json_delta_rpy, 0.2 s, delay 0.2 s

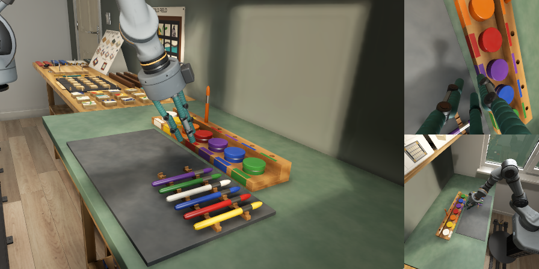R 591 -86 879, 45 1 -89, 81 41 41, 30. Base. Camera 183 -732 1158, 54 77 -34, 83 -56 5

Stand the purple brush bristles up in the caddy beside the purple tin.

{"arm": {"position": {"x": -16.5, "y": -21.2, "z": -4.2}, "rotation": {"roll": -0.4, "pitch": 7.7, "yaw": 1.8}}}
